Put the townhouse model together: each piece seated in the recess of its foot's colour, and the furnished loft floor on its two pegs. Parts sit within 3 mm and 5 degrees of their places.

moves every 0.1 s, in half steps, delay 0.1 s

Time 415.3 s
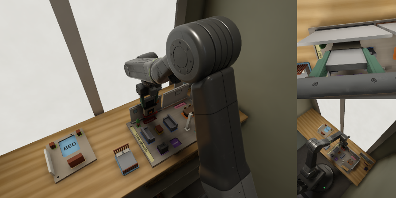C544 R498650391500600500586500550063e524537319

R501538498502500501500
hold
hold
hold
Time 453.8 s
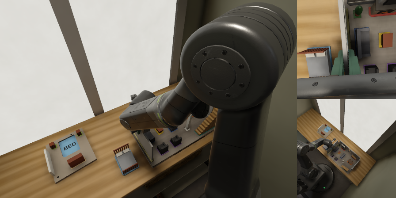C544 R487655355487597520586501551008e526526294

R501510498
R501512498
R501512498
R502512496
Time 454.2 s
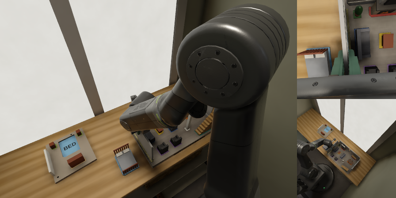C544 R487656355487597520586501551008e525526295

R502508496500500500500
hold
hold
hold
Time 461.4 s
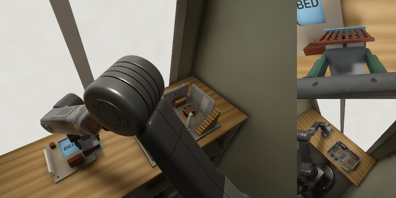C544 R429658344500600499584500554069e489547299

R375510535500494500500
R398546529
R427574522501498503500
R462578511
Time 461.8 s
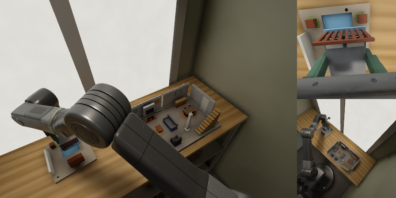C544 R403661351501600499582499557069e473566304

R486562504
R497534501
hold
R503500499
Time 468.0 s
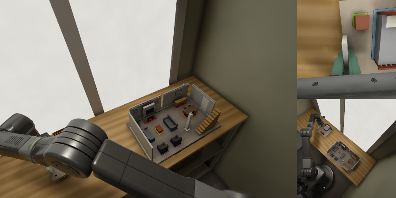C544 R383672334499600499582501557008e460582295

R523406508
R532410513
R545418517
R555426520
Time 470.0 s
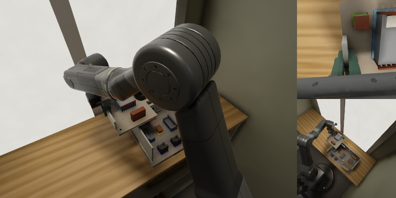C544 R456632364499600499584501555008e510534301

R586484535
R586484535
R585484532
R585484532502502496500
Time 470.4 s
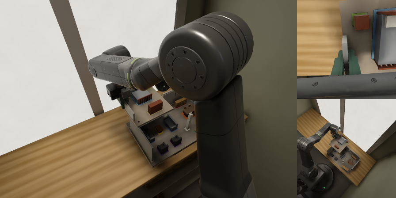C544 R474629372499600499584502554008e520530302

R586484535
R586484535
R587484533
R585484532501502498500
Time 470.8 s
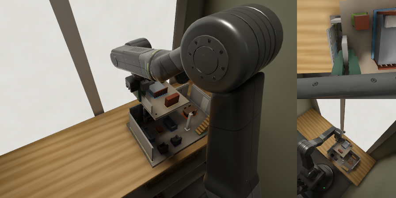C544 R492626379499600499585501553008e528528303

R584484534
R584486534502502496500
R586488535
R587492533
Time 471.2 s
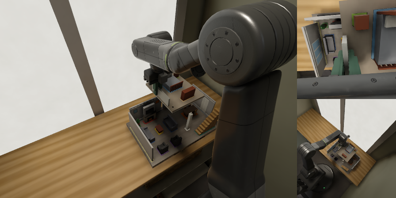C544 R510623386499600499585501552008e534527305

R585502532501502498500
R581516532
R569540528
R550560520
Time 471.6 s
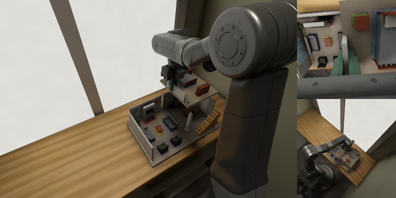C544 R528625393498600499586502552008e540528309

R528566511
R510556503502502496500
R501532498
R499510497
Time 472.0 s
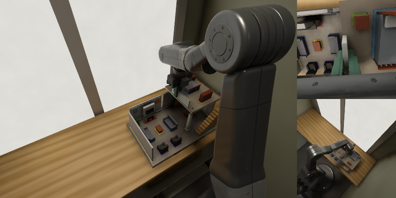C544 R533638396499600499586501551008e540531317

hold
hold
R501502498500500496500
R500506500501500494500
R500506500503500495500
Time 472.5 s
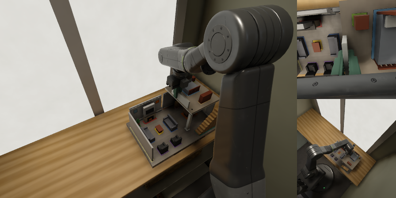C544 R533639395500600499586501551008e540532317

R501504498
R501504498
R501506498
R501510498
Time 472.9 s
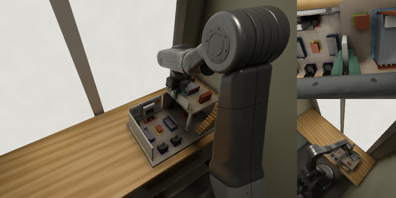C544 R533640395501600500586499551008e539532318

R501512498
R503510499
R503506499500500500500
hold
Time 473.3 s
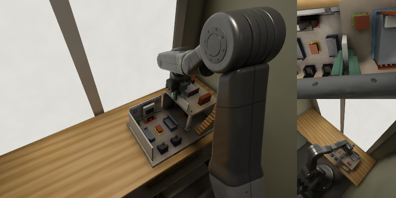C544 R533643395501600500586499551008e539533319

R500500500
hold
hold
R501500498500500500510
R501500498500500500507
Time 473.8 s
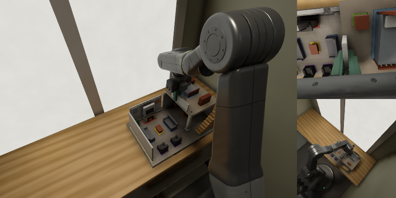C544 R533644395500600500586500551008e539533319

hold
hold
hold
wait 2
R500480500
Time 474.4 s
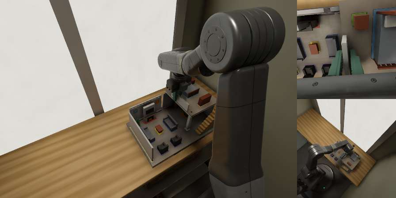C544 R533643395500600499586500551015e539533319

R501454498
R502424496
R506410489500500500540
R516410470500500500540
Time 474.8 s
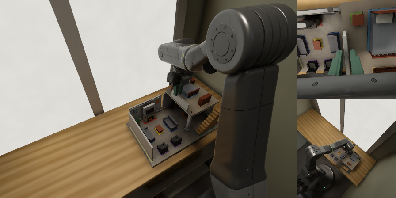C544 R533632395500600500586500551015e541530315

R528424452500500500540
R529446450502500501540
R523468460499500502540
R511486479499500502540
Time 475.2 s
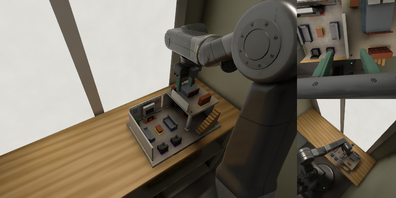C544 R539617386500600501586500551055e545524302

R504498493500500500540
R500502500500500500538
hold
hold
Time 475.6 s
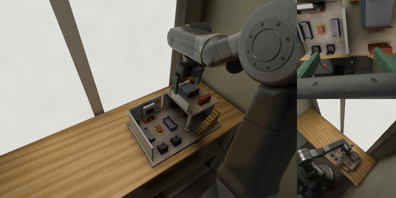C544 R540616385499600500586501551110e546523299

hold
hold
hold
hold
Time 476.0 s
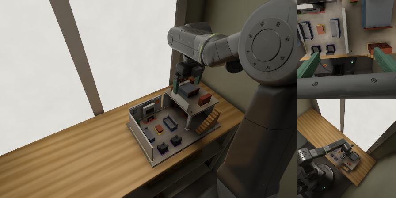C544 R540616385499600500586501551110e546523299

hold
hold
hold
hold
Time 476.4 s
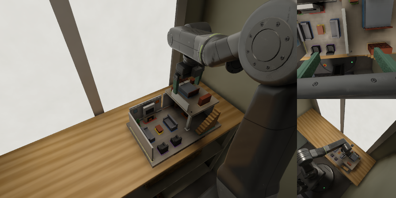C544 R540616385499600500586501551110e546523299

done
